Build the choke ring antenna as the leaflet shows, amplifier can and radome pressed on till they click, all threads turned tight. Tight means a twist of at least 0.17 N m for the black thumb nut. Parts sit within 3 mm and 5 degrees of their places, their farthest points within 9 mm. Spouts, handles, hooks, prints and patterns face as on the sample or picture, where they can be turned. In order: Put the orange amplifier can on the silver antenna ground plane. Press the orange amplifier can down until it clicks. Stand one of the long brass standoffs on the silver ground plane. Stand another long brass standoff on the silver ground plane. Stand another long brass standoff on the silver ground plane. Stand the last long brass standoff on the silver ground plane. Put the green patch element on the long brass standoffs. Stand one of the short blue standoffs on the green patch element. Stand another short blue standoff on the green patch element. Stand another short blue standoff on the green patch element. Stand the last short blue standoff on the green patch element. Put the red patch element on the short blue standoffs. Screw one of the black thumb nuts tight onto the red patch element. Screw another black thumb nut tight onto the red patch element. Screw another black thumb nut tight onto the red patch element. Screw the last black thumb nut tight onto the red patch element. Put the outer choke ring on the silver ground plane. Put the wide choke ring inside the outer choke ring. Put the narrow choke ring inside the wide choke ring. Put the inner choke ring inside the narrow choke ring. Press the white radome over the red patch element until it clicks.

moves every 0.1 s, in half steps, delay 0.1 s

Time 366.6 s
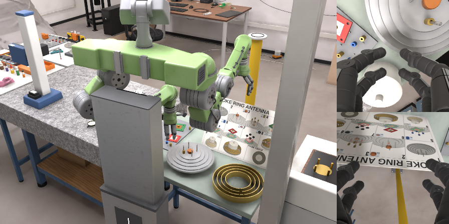C530 R585697646500600500412500547100t518442646i518558647m482558647r482442647e549660583 L493750621500600499512499401020t518518647i518482647m482482646r482518647e430703579

L482558584502508500500
L490568568502508500500
L496566544502506500500
L497552522502504500500
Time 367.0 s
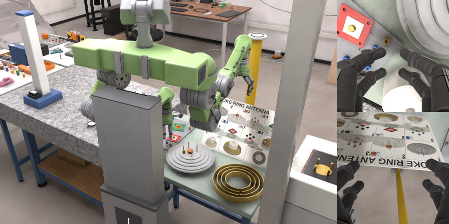C530 R586697646500600500412500547100t518442646i518558647m482558647r482442647e549660583 L490762637500600499506499400020t518518647i518482647m482482646r482518647e435709583

L499530506
L498512500502502499500
hold
hold
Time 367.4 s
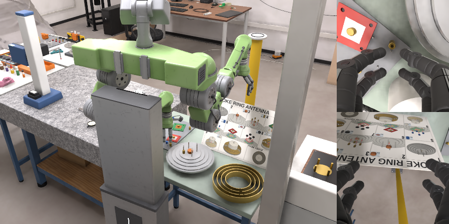C530 R585697646500600500412500547100t518442646i518558647m482558647r482442647e549660583 L490768639500600499505499400020t518518647i518482647m482482646r482518647e436712584

L500500500
L502510500
L501526502
L500536502
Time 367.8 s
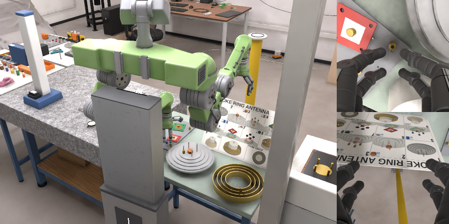C530 R586697646500600500412500547100t518442646i518558647m482558647r482442647e549660583 L490769639500600500505500400020t518518647i518482647m482482646r482518647e436712584

L500538500
L499530498
L499514498502500500500
hold
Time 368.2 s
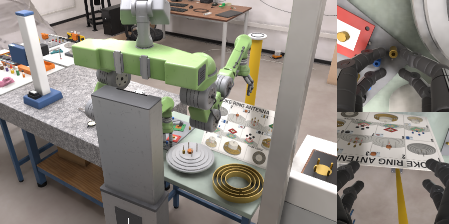C530 R586697646500600500412500547100t518442646i518558647m482558647r482442647e549660583 L490776639500600499505499400020t518518647i518482647m482482646r482518647e436714584

hold
hold
Lt500495500i500506500m500504500r500495500
hold
Lt500495500i500506500m500504500r500495500
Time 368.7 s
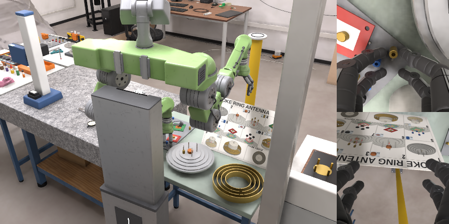C530 R586697646500600500412500547100t518442646i518558647m482558647r482442647e549660583 L490776639500600500505500400018t518517647i518482647m482482646r482517647e436715584

Lt500494500i500506500m500505500r500495500
Lt500499499i500501499r500495500
Lt500500499i500501499m500505500r500495500
Lm500505500r500495500
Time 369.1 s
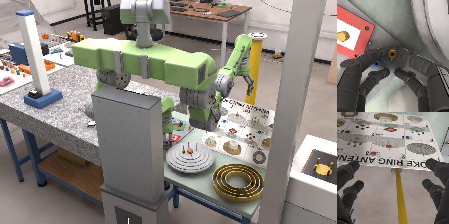C530 R586697646500600500412500547100t518442646i518558647m482558647r482442647e549660583 L490776639500600500505500400010t518513647i518486647m482488646r482510647e436715584

Lm500505500r500495500
Lm500505500
Lt500498500i500504499m500502499r500497499
Lt500495498i500508497m500506497r500493496
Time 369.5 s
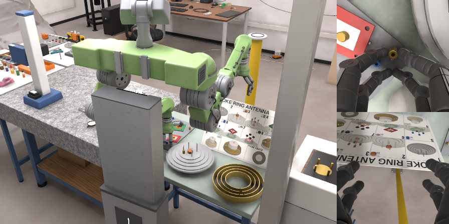C530 R586697646500600500412500547100t518442646i518558647m482558647r482442647e549660583 L490776639500600500505500400011t518514647i518486647m482493647r482506647e436715584

hold
L499490498t500494498i500508497m500506497r500493497
L500476498
L503454497500514500500
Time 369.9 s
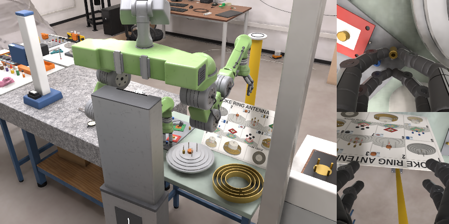C530 R586697646500600500412500547100t518442646i518558647m482558647r482442647e549660583 L490775639500600500505500400009t518512646i518488647m482493646r482505646e436714584

L506434493500540500500
L516420485500562500500
L526416477500574500500
L538420468498578501500
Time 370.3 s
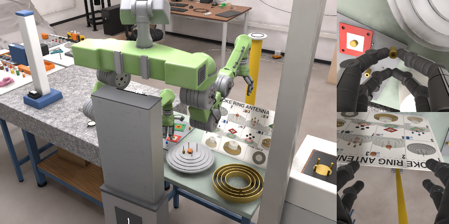C530 R586697646500600500412500547100t518442646i518558647m482558647r482442647e549660583 L493761637500600501474501403008t518512647i518488647m482493646r482505646e437711584

L550430462498580501500
L559442456500582502500
L565454451500580500500
Re501502502 L568466448498578500500e534476512
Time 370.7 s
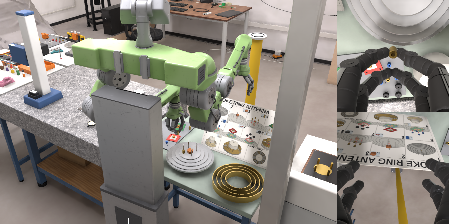C530 R586697646500600500412500547100t518442646i518558647m482558647r482442647e549660583 L503748630500600501426500432008t518512647i518488647m482493646r482505646e441706587

L566480446498574500500e539484509
L556490454498560500500e536490506
L541498466498544500500
L523498481499526498500
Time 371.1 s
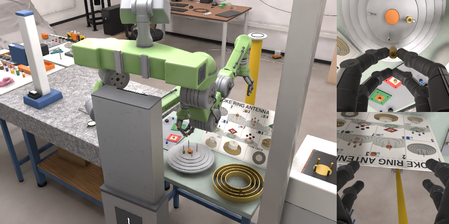C530 R586697646500600500412500547100t518442646i518558647m482558647r482442647e549660583 L515744621499600500404499470008t518512647i518488647m482493646r482505646e448703588

L508500492
hold
hold
hold
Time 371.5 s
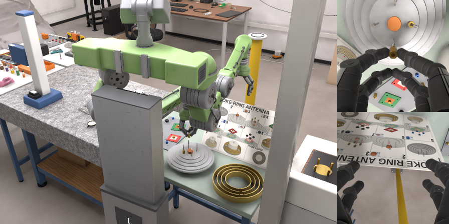C530 R586697646500600500412500547100t518442646i518558647m482558647r482442647e549660583 L518744618500600500402500482008t518512647i518488647m482493646r482505646e450703589

hold
L497512497
L497522497
L497524497
